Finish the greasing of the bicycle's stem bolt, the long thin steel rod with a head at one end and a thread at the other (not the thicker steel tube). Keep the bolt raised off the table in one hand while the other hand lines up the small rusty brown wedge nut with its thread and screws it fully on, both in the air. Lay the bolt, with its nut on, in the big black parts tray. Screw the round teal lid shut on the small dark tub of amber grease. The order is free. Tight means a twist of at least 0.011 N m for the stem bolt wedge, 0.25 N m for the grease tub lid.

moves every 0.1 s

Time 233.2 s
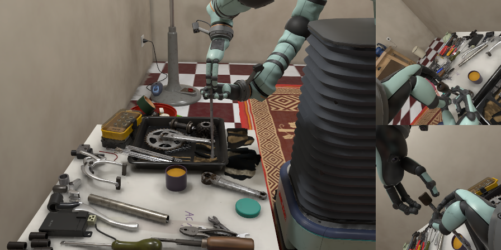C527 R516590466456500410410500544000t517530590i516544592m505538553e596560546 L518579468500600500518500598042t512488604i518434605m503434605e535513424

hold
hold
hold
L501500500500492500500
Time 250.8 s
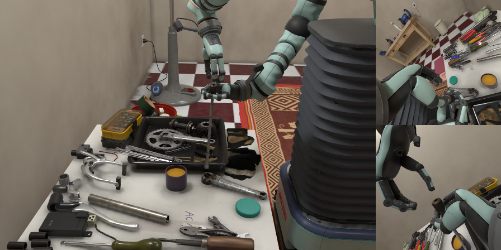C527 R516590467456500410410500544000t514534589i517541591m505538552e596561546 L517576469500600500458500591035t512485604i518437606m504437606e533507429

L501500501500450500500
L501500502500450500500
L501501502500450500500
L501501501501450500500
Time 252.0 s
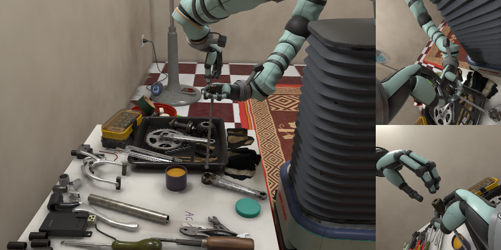C527 R516590466456500410410500544000t514534589i517541591m505538552e596561546 L518577471500600498463499407034t513484604i518438605m504437606e538505392

L502501501501455501500
L504500501501458501500e502485489
L506500503501463500500e511514485
L505501503501463501500e520539484
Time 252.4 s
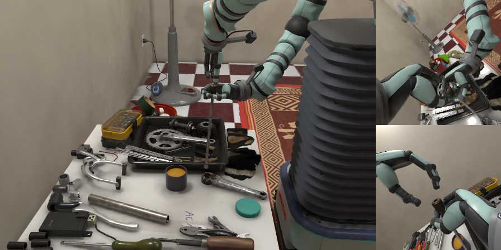C527 R516590466456500410410500544000t514534589i517541591m505538552e596561546 L519577472502600499526499403034t513484604i518438605m504437606e540503386

L501501501500457502500e521545491
L500499502500453502500
L500499503500456502500
L501500502500464503500
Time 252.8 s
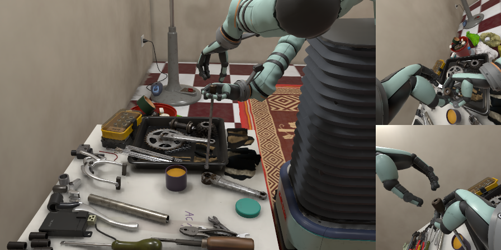C527 R516590466456500410410500544000t514534589i517541591m505538552e596561546 L519577473502600500580498440034t513484604i518438605m504437606e547520386

L501504501500479502500
L501508501500493502500
L502508500
L501506500499500501500
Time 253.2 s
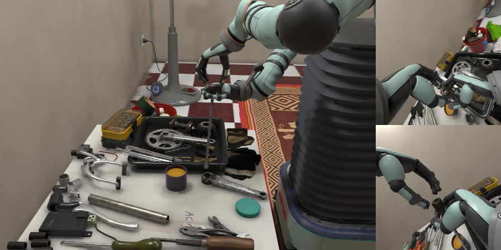C527 R516590466456500410410500544000t514534589i517541591m505538552e596561546 L519579473500600501590500456034t513484604i518438605m504437606e549526389

hold
L501502500
hold
hold
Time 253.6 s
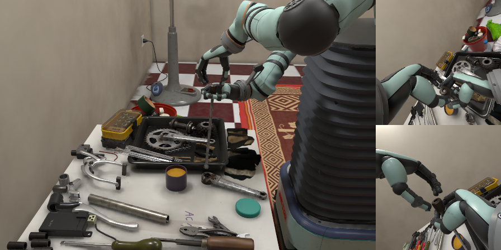C527 R516590466456500410410500544000t514534589i517541591m505538552e596561546 L519580473500600500590500456034t513484604i518438605m504437606e550527389

hold
L501503500t500497500i500503500m500503499
L502506500i500501500m500502499
L502507500t501492499i500505499m500503499
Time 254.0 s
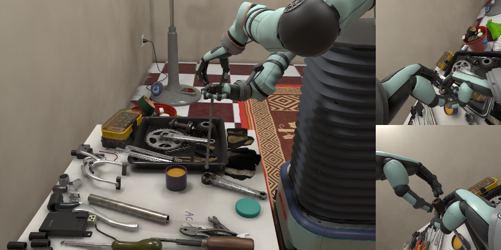C527 R516590466456500410410500544000t514534589i517541591m505538552e596561546 L519582473500600500590500456031t513483604i517439605m504439605e550527389

L501506500t500500501i501500500m500499500
L500505500t500495499i500504500m500502500
L500504500t499502501i500499501m500501501
hold
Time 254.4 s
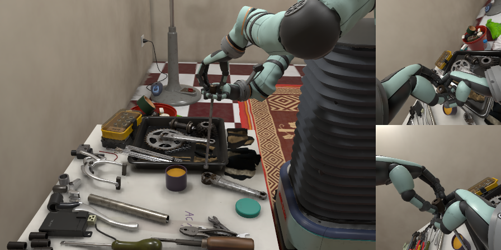C527 R516590466456500410410500544000t514534589i517541591m505538552e596561546 L519584473500600500590500456025t513479604i518442605m504440605e551528389

hold
Lt500501500
hold
Lt500496500i500504500m500503500
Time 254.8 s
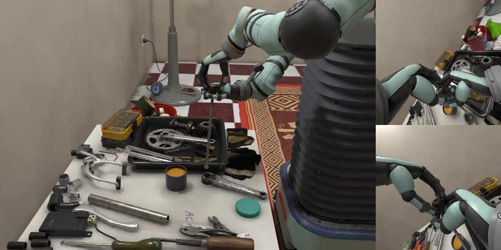C527 R516590466456500410410500544000t514534589i517541591m505538552e596561546 L519584473500600500590500456028t512481605i518440606m504441606e551528389

Lt500494500i500506500m500506500
Lt500494500i500506500
Lt500494500i500506500m500506500
Lt500495500i500506500m500506500
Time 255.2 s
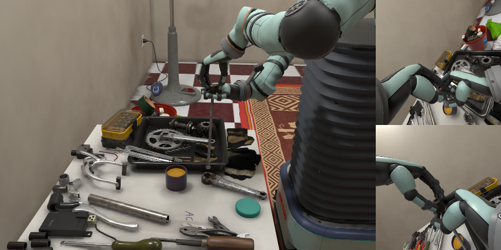C527 R516590466456500410410500544000t514534589i517541591m505538552e596561546 L519584473500600500590500456016t513476605i518447606m504447606e551528389

Lt500499499i500503499m500501499
Lt501492497i500504498m500502498
Lt501485495i499507497m500504497
Lt501484495i499508497
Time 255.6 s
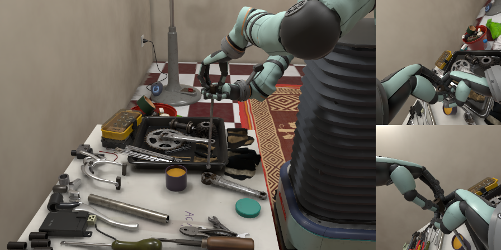C527 R516590466456500410410500544000t514534589i517541591m505538552e596561546 L519584473500600500590500456014t513474604i518449605m504447605e551528389

Lt501488497i500507498m500504499
Lt501489497i500507498
hold
Lm500505498
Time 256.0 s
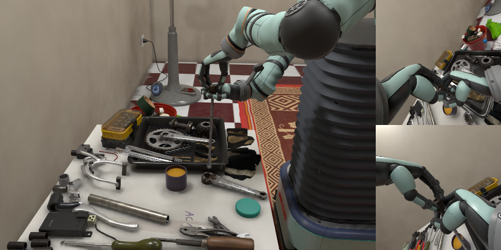C527 R516590466456500410410500544000t514534589i517541591m505538552e596561546 L519584473500600500590500456014t513474604i518449605m503447605e551528389

hold
R501500500 L501499500
R500499500 L501498500
R500497499 L500496499
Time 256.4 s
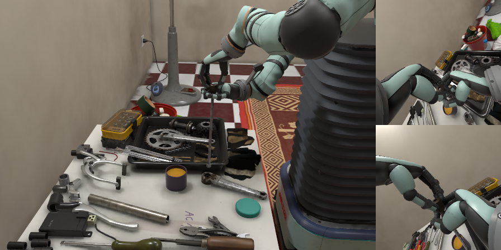C527 R516589466456500410410500544000t514534589i517541591m505538552e596561546 L519583473500600500590500456013t513474604i518449605m503447605e551528389

R500495498 L500494498
R500493497 L500491498
R500492497 L500489498e495490497
R500491497 L500488498t500489497
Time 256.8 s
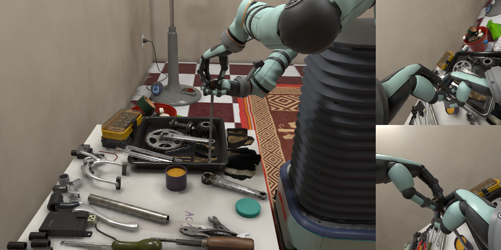C527 R515586465456500410410500544000t514534589i517541591m505538552e598561546 L519579472500600500590500456013t513474604i518449605m503447605e550526388

R499491497 L500489497t500487496i499508497m501505498
R500492496 L500490498t501485495i499509497m501506498
R500494497 L500491498t501484495
R500496498 L500494499
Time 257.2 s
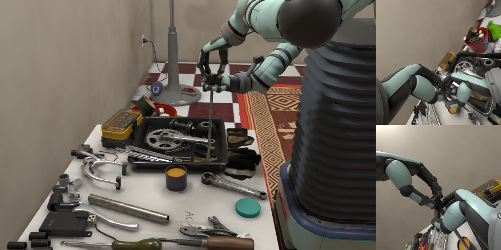C527 R515583464456500410410500544000t514534589i517541591m505538552e599561545 L518574471500600500590500456013t512474604i518449605m504447605e549523387

R500497499 L500497499m500507497
Rt501506498i501495497m500501499 L500498500t502485495
Rt501501500i500500499
Rt501500500m500500501
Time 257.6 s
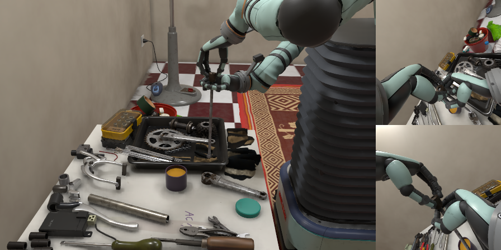C527 R515582464456500410410500544000t514534590i516542592m505539551e599561545 L518574471500600500590500456013t512474604i518449605m503447605e548522386

R501500500m500499503 L501500500
Rm500499504
Rm500499504
hold
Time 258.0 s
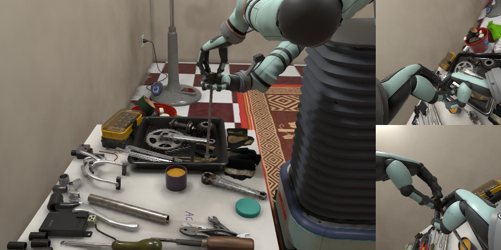C527 R515582464456500410410500544000t514533590i516542591m505537555e600561545 L518574470500600500590500456013t512474604i518449605m503447605e548522386

hold
hold
Rm500500501
L501500501
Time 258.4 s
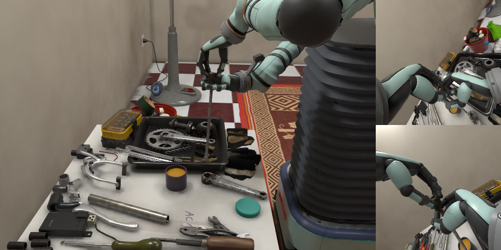C527 R515582464456500410410500544000t514533590i516542591m505537556e600561545 L518574470500600500590500456013t512474604i518449605m503447605e548522386

hold
hold
hold
Rt500500499i500500499m500500501
Rt500496500i499505500m500500502
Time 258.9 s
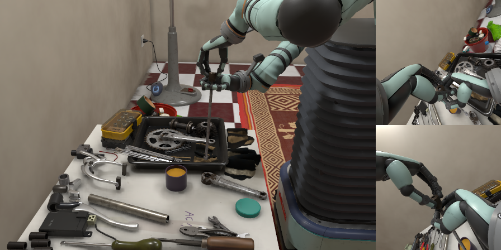C527 R515582464456500410410500544000t514533589i516543591m505537556e600561545 L518574471500600500590500456013t512474604i518449605m503447605e548522386

Rt500490502i499513501m500499503
Rt500488502i498515501m500498504
Rm500499504
Rt500495500m500500503
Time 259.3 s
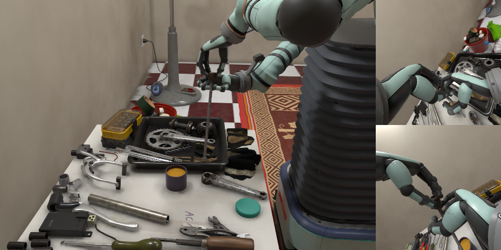C527 R515582464456500410410500544012t514521591i514558592m505535560e600561545 L518574471500600500590500456013t512474604i518449605m503447605e548522386

Rt500498499m500501503
Rm500501504
Rm499501504
Rt500501500i500499500m499502504
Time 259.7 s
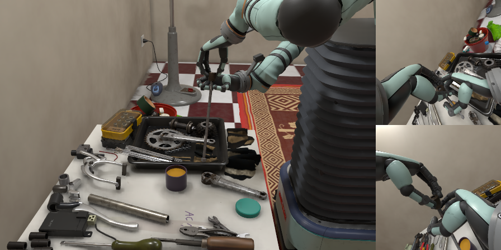C527 R515582464456500410410500544014t514520590i514559592m505536563e600561545 L518574471500600500590500456013t512474604i518449605m503447605e548522386

hold
hold
Rm500501501
R501502500 L501501500501500500500
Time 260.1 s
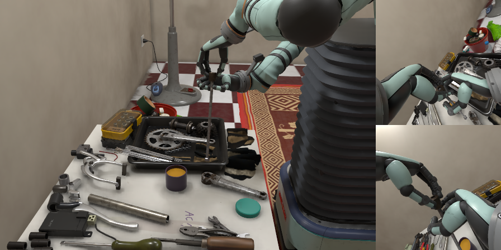C527 R515582464456500410410500544014t514521590i514558592m505538564e599561545 L518574471500600500590500456013t512474604i518449605m503447605e548522386

R501504500
R501505501m501500500 L500500500502500499500
R501507501 L500499500504500499500
R502509502m501500499 L500500499504500499500
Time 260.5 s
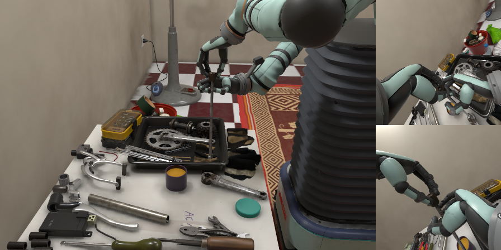C527 R515584464456500410410500544014t514522590i514558592m506538565e598561545 L518574471501600504590501456013t513474604i518449605m503447605e549522385

R502510502m500500499 L501500498505500499500
R502511503 L501500498506500499500
R502512503m500499499 L500500499506500499500
R502512503m500499499 L500500499505500499500
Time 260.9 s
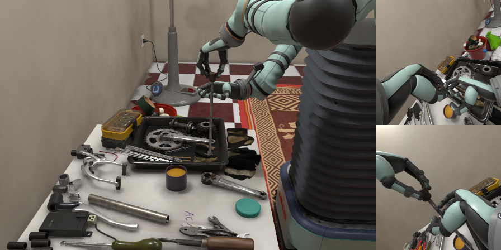C527 R516589466456500410410500544014t514522590i514558592m506538563e597561545 L518574470503599512590503456013t513474604i518449605m503447605e551522382

R502512503 L500500499505500499500
R502511503 L501500499505500499500
R502510502 L501501498505500499500
R501509501 L500501499504500499500
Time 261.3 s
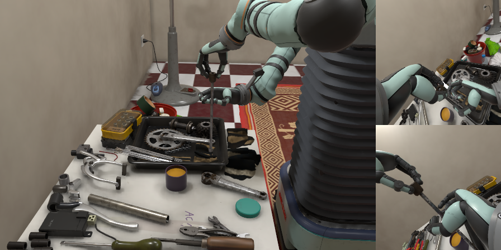C527 R516594467456500410410500544013t514522590i514558592m506537563e595560544 L518574470505598520590505456013t513474604i518449605m503447605e554523379

R501507502 L500500499503500499500
R501505502 L501500500502500499500
R501503501 L501500500
hold
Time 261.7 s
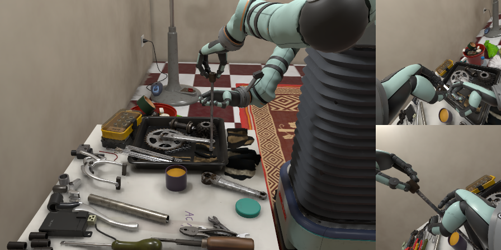C527 R516595467456500410410500544013t514522590i514558592m506537563e594560544 L518574470506597522590505457013t513474604i518449605m503447605e554522378

hold
hold
hold
hold
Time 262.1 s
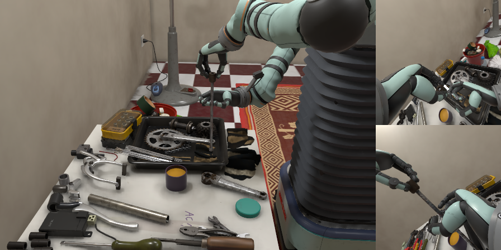C527 R516595467456500410410500544013t514522590i514558592m506537563e594560544 L518574469506597522590505457013t513474604i518449605m503447605e554522378

hold
hold
hold
hold
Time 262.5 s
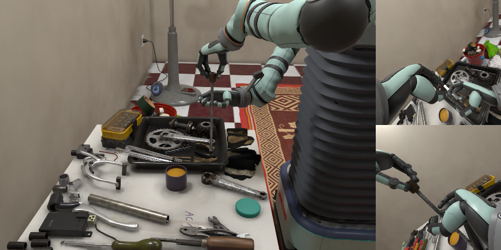C527 R516595467456500410410500544013t514522590i514558592m506537563e594560544 L518574469506597522590505457013t513474604i518449605m503447605e554522378

hold
hold
hold
R501500501t500501500i500499500
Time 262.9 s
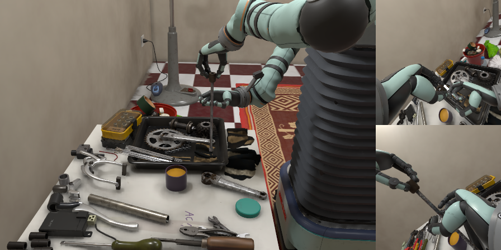C527 R516595467456500410410500544013t514522590i514558592m506537563e594560544 L518574469506597522590505457013t513474604i518449605m503447605e554522378

R502500502t500503499i500496499m500500499
Rt500502500i500497500
R501500501t500502499i500497499
Rt501505499i501495498m500500498
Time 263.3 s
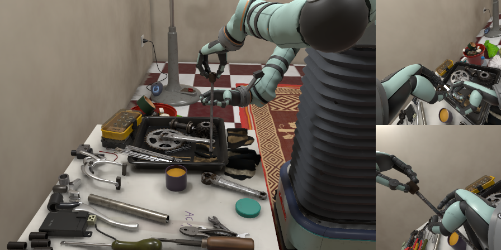C527 R517595468456500410410500544009t514524590i515554591m506537562e595560545 L518574469506597522590505457013t513474604i518449605m503447605e554522378

Rt500499500i500499500m500500501
R501501500t500499501i500501501
hold
Ri500500501
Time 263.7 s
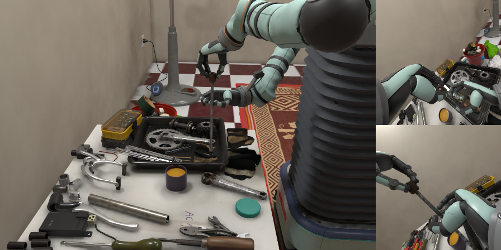C527 R517595468456500410410500544009t514524591i515554592m506537563e595560545 L518574469506597522590505457013t513474604i518449605m503447605e554522378

Rt500504500i500495500
Rt500505500
Ri500494500
Ri500495500
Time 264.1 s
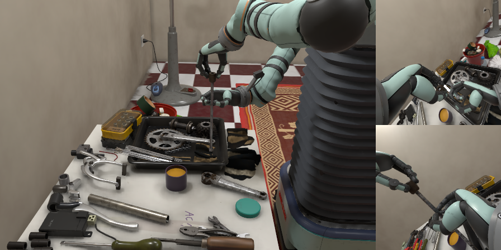C527 R517595468456500410410500544002t514528591i515548592m506537563e595560545 L518574469506597522590505457013t513474604i518449605m503447605e554522378

Ri501495500
Rt500502500i501494499
Rt500500499i500498498m500500499
Rt501504497i501496496m500500498
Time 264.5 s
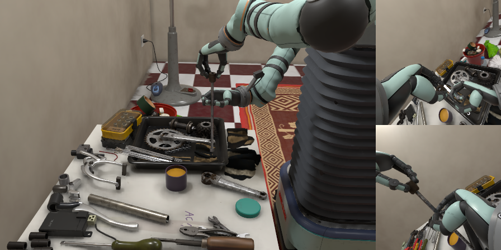C527 R517595468456500410410500544001t514528591i516545592m506537562e595560545 L518574469506597522590505457013t513474604i518449605m503447605e554522378

Rt501508495i501493495m500500497
hold
Rt501508496i502492496m500500497
Rt501508497
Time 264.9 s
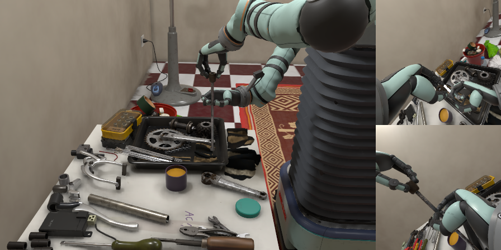C527 R517595468456500410410500544000t515530589i516545591m506537559e595560545 L518574469506597522590505457013t513474604i518449605m503447605e554522378

Rm500500497
Ri501492496
Rm500500497
L501501500500510500500
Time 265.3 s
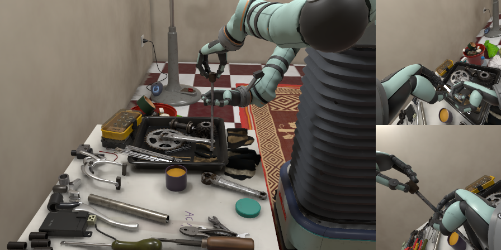C527 R517595468456500410410500544000t515530590i516545592m506537556e595560545 L518574470506597522589505454013t513474604i518449605m503447605e554522378

L501501500501524501500
Rm500500498 L501500500501532501500
L501500500501533501500e477457504
L501500500501533501500
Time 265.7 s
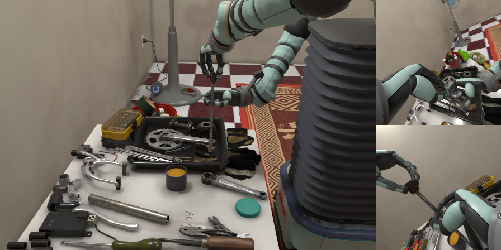C527 R517595468456500410410500544000t514530590i516545592m506537554e595560544 L519574470514597518559506419013t513474604i518449605m503447605e548509377

L499500499501531501500e477460516
L497500498501529502500e490489511
L498500500501528501500
L501500501501530500500
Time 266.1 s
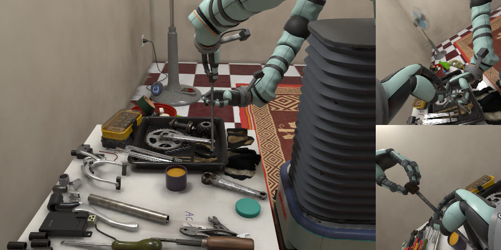C527 R517595467456500410410500544000t514530590i516545592m506537554e595560545 L518574469519597512518508402013t513474604i518449605m503447605e543503381

L502500501501538501500
L501500500501547502500
L500500500501550502500
L500500501501550502500
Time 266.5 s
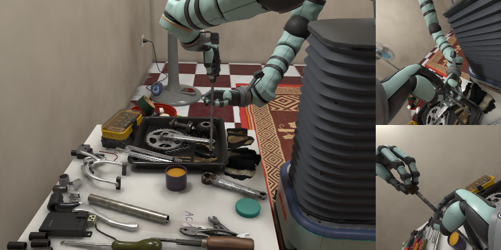C527 R517595468456500410410500544000t515530590i516545592m506537554e595560545 L518574468520598500451510414013t513474604i518449605m503447605e539510393

L501500501501550502500
L501500501500550502500e487495554
L500500501500551503500t500485495
L500500500500550503500
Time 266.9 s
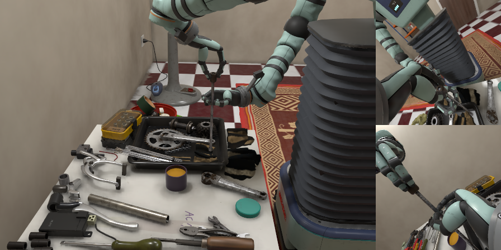C527 R517595468456500410410500544000t515530590i516545592m506537554e595560545 L518574468513599490404509472013t513473604i518449605m503447605e533510415

L500500500499550503500
L500500500500551503500
L500500500500551503500e501491528
L500500500500550504500
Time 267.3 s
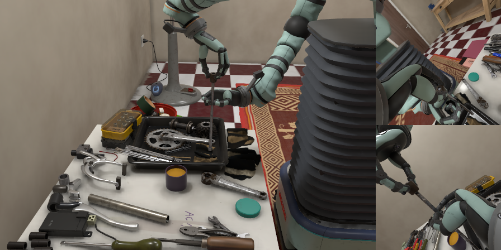C527 R517595468456500410410500544000t515530590i516545592m506537554e595560545 L518574468499599487411506546013t512473604i518449605m503447605e533508429

L500500500500550504500
L500501500500549503500e499498502
L500500500500544503500e498495499
L500500500500536502500e498495496
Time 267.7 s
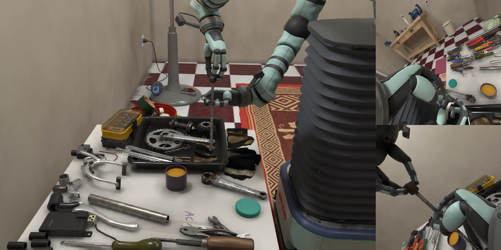C527 R517595468456500410410500544000t515530590i516545592m506537554e595560545 L517574469488599492462502592013t512473604i518449605m503447605e533506430

L501500500500521501500
hold
hold
hold
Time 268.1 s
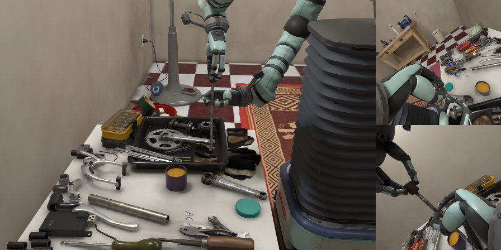C527 R517595468456500410410500544000t515530590i516545592m506537554e595560545 L517574469487599494473502596013t512473604i518449605m503447605e532506430

Rt502508497i501491494m500501499
hold
L500500499
hold
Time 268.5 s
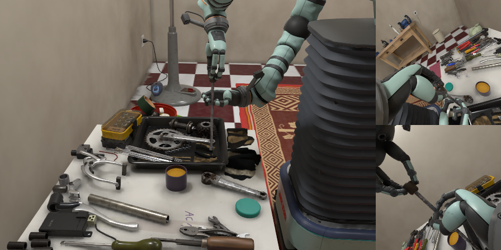C527 R517595468456500410410500544000t516530590i519544592m506538553e595560545 L517574469487599494473502596013t512473604i518449605m503447605e532506429

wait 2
L501501500t501492498i500505499m500504499
Lt501500500i500501500m500501500
Lt500501500i500499500m500499500
Lt500501500i500498500m500498500
Lt500502500i500497500m500497500
